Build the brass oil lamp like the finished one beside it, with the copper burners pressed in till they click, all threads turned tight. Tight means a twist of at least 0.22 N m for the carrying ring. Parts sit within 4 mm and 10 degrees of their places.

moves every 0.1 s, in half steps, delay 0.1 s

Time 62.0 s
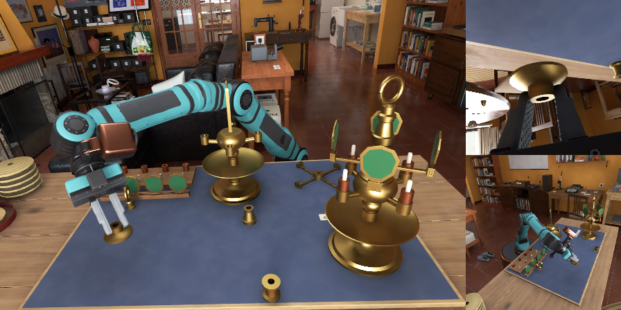C528 R438598372543570443580500560024

R580360603500528500500
R584362604500530500500
R586364607500530500500
R586366609501532502500
R587368609501532502500
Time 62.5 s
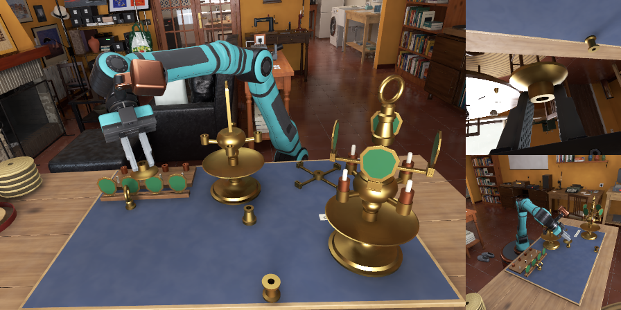C528 R453573391532570436590500544024

R589370611502532502500
R589372612502532500500
R591374614500534500500
R594378613500534500500
R596382616500536500500
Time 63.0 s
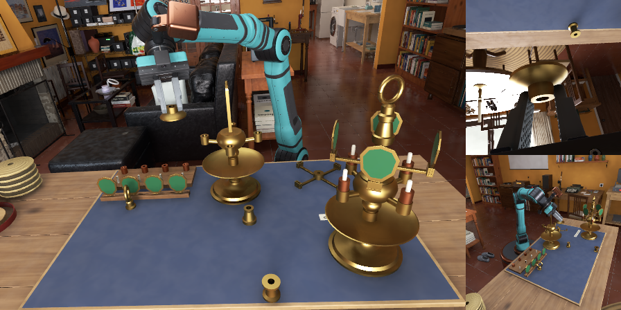C528 R469549411518571432597500525024

R597390617500536502500
R597404617502538500500
R596434609500538502500
R590466598500536500500
R578508583500532500500
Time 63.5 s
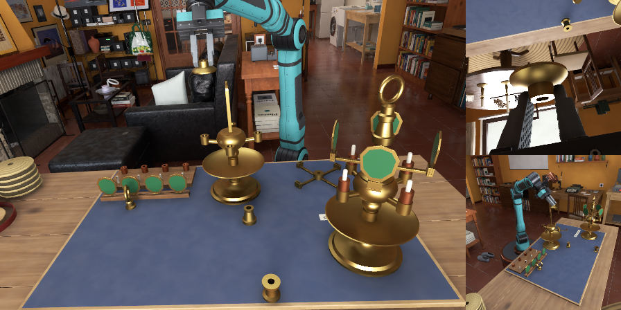C528 R486532432501571430600500501024

R563536567500528500500
R542548545
R524546525
R512532513500504500500
R504518505
